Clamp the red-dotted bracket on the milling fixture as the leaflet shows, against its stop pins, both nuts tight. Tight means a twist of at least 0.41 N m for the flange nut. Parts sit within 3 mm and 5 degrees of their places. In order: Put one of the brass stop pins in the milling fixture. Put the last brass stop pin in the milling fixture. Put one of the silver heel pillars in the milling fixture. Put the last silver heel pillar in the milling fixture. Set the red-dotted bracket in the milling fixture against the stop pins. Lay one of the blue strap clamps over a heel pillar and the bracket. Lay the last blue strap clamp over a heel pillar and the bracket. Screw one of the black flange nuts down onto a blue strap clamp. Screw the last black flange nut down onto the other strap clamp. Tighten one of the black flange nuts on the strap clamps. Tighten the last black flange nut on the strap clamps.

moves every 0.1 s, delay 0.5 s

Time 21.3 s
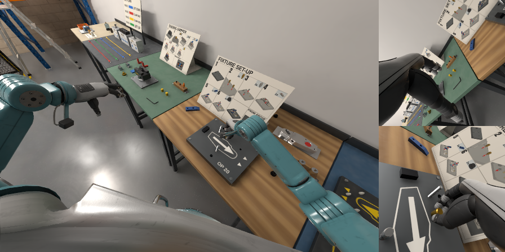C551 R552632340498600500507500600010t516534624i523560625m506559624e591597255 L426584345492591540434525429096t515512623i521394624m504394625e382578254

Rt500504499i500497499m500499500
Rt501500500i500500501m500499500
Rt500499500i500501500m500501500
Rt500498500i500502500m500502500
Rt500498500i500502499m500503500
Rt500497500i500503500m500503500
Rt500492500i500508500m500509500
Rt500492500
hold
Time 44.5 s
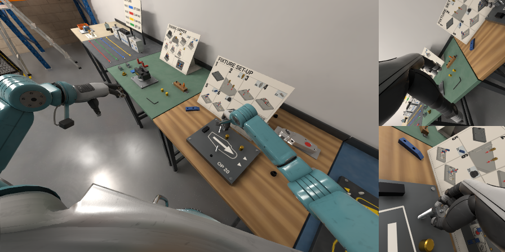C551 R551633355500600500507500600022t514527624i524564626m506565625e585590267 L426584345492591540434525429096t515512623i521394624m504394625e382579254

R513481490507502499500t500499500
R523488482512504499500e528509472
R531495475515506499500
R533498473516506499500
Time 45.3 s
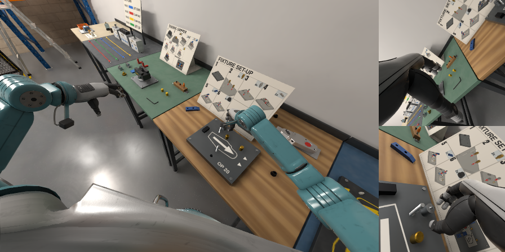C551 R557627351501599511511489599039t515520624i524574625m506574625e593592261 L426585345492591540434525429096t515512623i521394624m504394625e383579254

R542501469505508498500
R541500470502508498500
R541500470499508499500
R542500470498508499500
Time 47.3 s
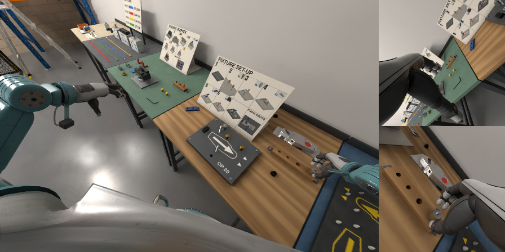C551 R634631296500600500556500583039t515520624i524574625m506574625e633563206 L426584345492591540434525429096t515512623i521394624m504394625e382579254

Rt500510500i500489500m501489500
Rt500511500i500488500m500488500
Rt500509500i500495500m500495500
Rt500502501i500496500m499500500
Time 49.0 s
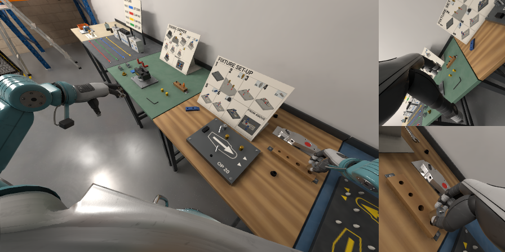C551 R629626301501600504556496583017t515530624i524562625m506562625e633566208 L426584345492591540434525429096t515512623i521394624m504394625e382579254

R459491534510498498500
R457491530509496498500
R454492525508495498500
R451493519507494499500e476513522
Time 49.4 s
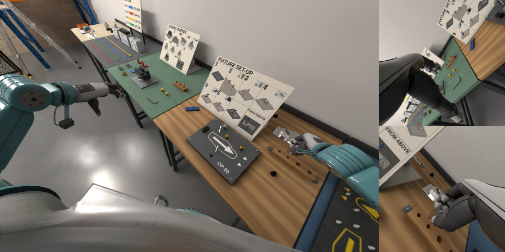C551 R613620317504598519554482582016t515530624i524561625m506562625e625581219 L426584345491591540434525429096t515512623i521394624m504394625e382578254

R448493512505492499500e479510518
R447494505504490499500e480509514
R447494499503489500500e482509511
R447495494501489501500e483508509
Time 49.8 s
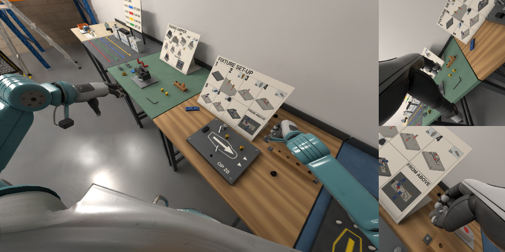C551 R596616332506594533551469580016t515530624i524561625m506562625e614592232 L426584345492591540434525429096t515512623i521394624m504394625e382578254

R448496490500488500500e484507508
R448497487499487499500e484506508
R449499484497486499500e485505508
R450501482495485499500e485503510
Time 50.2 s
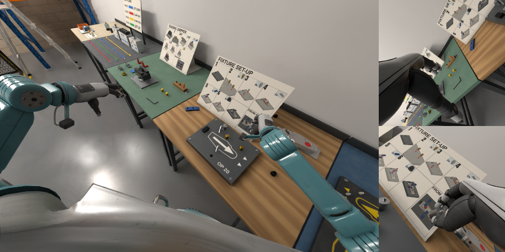C551 R573614338503591541541461583016t515530624i524561625m506562625e604597240 L426585345492591540434525429096t515512623i521394624m504394625e382579254

R458504482493485497500
R469508482490486496500
R481512482487487495500
R491514483485488494500
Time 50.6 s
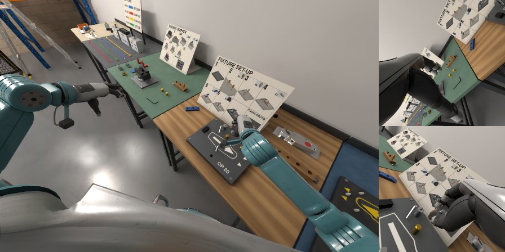C551 R550612334496591542525461588016t515530624i524561625m506562625e597600244 L426584345492591540434525429096t515512623i521394624m504394625e382579254

R497515484485490494500
R499515485486491495500
R499515488488492497500
R499516491491494498500
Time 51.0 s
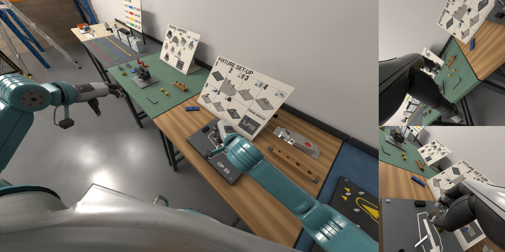C551 R532614326492595531504470595016t515530624i523561625m506562625e592601248 L426584345492591540434525429096t515512623i521394624m504394625e382578254

R500513495495497499500
R500506498498499499500
R500501499
hold
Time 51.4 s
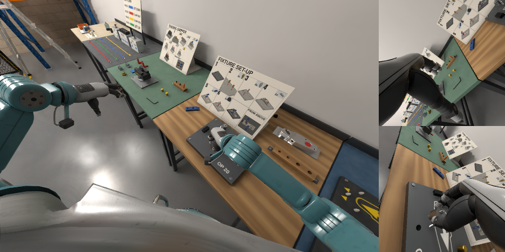C551 R530621318498600509487491599016t515530624i524561625m506562625e592599251 L426584345492591540434525429096t515512623i521394624m504394625e382578254

hold
R499503501500500499500
R499507501
R499506500500500499500
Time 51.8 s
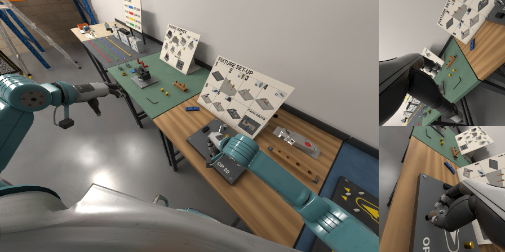C551 R530626315500600500481500598016t515530624i524561625m506562625e592599251 L426584345492591540434525429096t515512623i521394624m504394625e382579254

R500504500
R500503500
hold
R500502500
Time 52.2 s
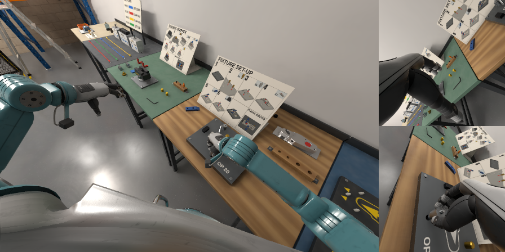C551 R530627315501600500481500598016t515530624i524561625m506562625e592599251 L426584345492591540434525429096t515512623i521394624m504394625e382579254

hold
R500501500
hold
hold
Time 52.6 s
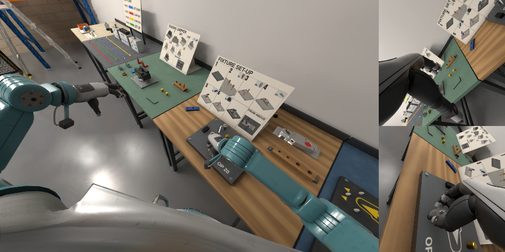C551 R530629315502600500481500598016t515530624i524561625m506562625e592600251 L426584345492591540434525429096t515512623i521394624m504394625e382579254

hold
R500501500
R500503500
R500505500
R500505500
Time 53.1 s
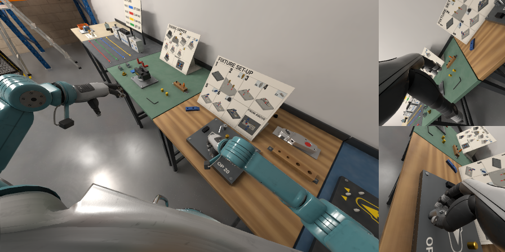C551 R530629315502600500481500598016t515530624i524561625m506562625e592600250 L426584345492591540434525429096t515512623i521394624m504394625e382579254

R500505500
R500505500
R500504500
hold
hold
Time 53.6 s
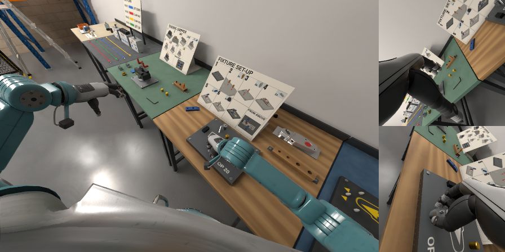C551 R530631315502600500481500598016t515530624i524561625m506562625e592600250 L426584345492591540434525429096t515512623i521394624m504394625e382579254

Rt501513496i499494498m500494498
Rt500504499i500498499m500498499
Rt500499500i500501500m500501500
Rt500499500i500501500m500501500
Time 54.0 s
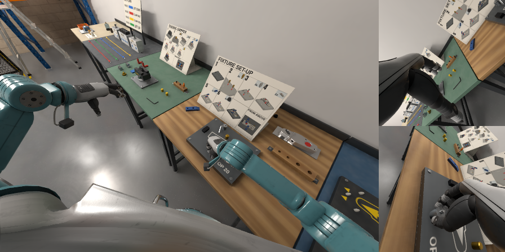C551 R530633315502600500481500598018t515529624i524562625m506562625e592601249 L426584345492591540434525429096t515512623i521394624m504394625e382579254

Rt500498500i500502500m500502500
Rt500498500i500502500m500502500
Rt500494500i500507500m500507500
Rt500494500i500508500m500508500
Rm500506500
hold
R500498500
R504488500501502500500e504496504
R510478501503504500500
R521479503508507500500
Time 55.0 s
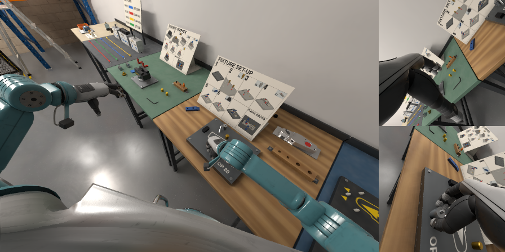C551 R530633315502600500481500598031t514523624i524569625m506569625e592601249 L426584345492591540434525429096t515512623i521394624m504394625e382579254

R531486504512511501500
R538491505513513501500
R539493504513514502500
R538495505513514503500
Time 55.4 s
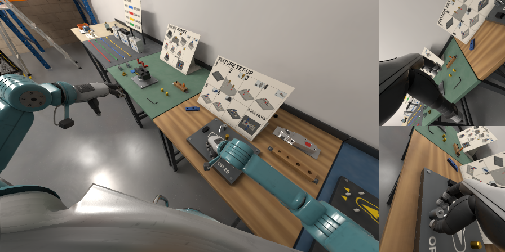C551 R530631315502600500482500598035t514522624i524572625m506572625e592600250 L426584345492591540434525429096t515512623i521394624m504394625e382579254

R538495506513514503500
R541496507511515503500e516495477
R545497507509516504500e515494481
R548498508508517503500e512495484
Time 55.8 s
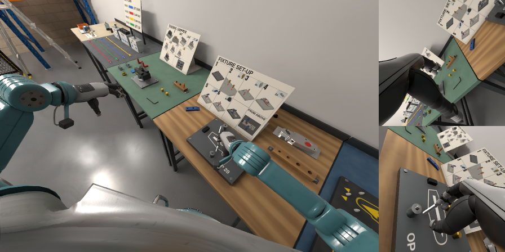C551 R542624318501599515496485599036t514522624i524572625m507573625e599599244 L426584345492591540434525429096t515512623i521394624m504394625e382579254

R549498509506517503500
R550499510504518503500
R551500510503519503500
R551501510502519503500
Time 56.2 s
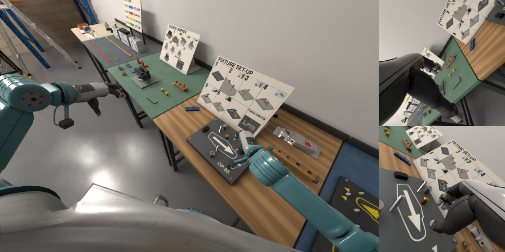C551 R559621321502595533519468593035t514522624i524572625m506572625e606598233 L426584345492591540434525429096t515512623i521394624m504394625e383579254

R552502510501518503500e504496504
R552502511499518503500e504495508
R551503511498519504500e502496512
R549504511497518505500e500496515
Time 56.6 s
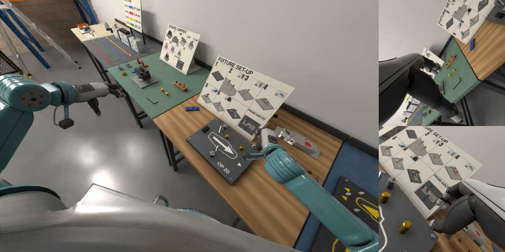C551 R580620325506591540543461582035t514522624i524572625m506572625e611596227 L426584345492591540434525429096t515512623i521394624m504394625e382579254

R548506510496517506500e500495518
R546507510494516506500
R544507510492516507500
R542508510492516507500
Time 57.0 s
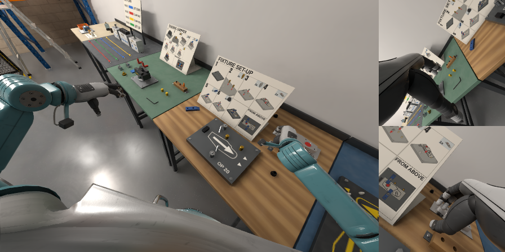C551 R603621330512591538565463566035t514522624i524572625m506572625e612595228 L426584345492591540434525429096t515512623i521394624m504394625e382578254

R541509509492515506500
R535512507493512504500
R526512506494509503500
R514508503497505501500
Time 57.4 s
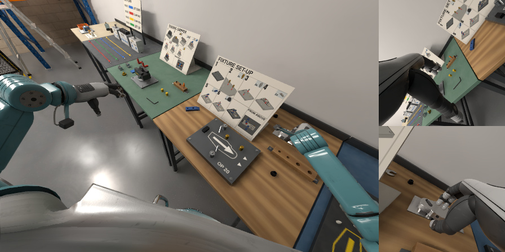C551 R624624334513595529583474549035t514522624i524572625m506572625e612592236 L426584345492591540434525429096t515512623i521394624m504394625e382579254

R505502501
hold
R500500500
R500501500499500500500t501497500i500503500m500503500
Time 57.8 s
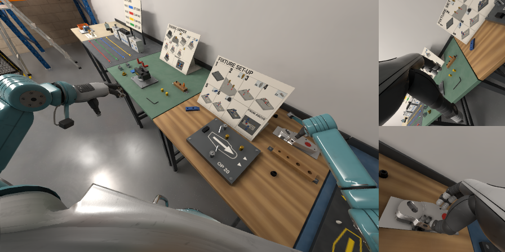C551 R641628337508599515594487532035t514522624i524572625m506572625e610588248 L426584345492591540434525429096t515512623i521394624m504394625e382578254

R500502501498500501500t501491500i500509500m500509500
R500502501497500502500t501486500i500514500m500514500
R500502501496500503500t500483500i500517500m500516500
R501502501496500503500t500482500i500517500m500517500
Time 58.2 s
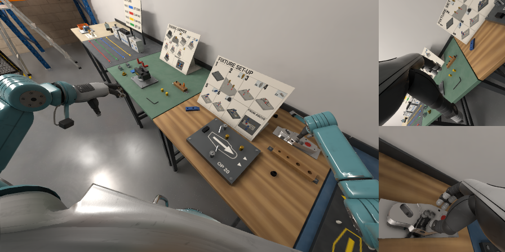C551 R645630338508599512595489528035t514522624i524572625m506572625e609587252 L426584345492591540434525429096t515512623i521394624m504394625e382579254

R501503500496500502500t500487500i500512500m500512500
R501503500496500502500
R500503501496500503500
R500504501497500503500
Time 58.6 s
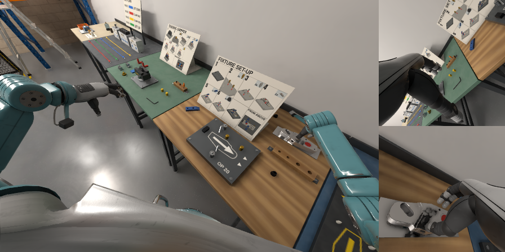C551 R645631338506599509596491528052t515514624i524580625m507581625e609586253 L426584345492591540434525429096t515512623i521394624m504394625e382578254

R501509501
R501514500499500500500
R500514500
R500512500
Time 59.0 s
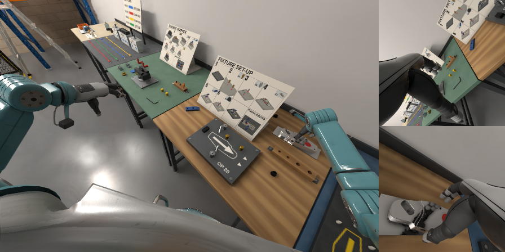C551 R645632338503600503596497529086t515496624i524598625m507597626e608584257 L426584345492591540434525429096t515512623i521394624m504394625e382578254

R500507500
R500503499
hold
R500500500
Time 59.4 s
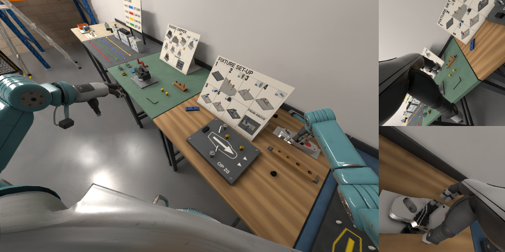C551 R645636338500600500596500529087t515495624i524598625m507598626e606584259 L426584345492591540434525429096t515512623i521394624m504394625e382578254

Rt500505500i500497500m500498500
Rt500510500i500491500m500492500
Rt500513500i500488500m500488500
Rt500513500i500488500m500488500
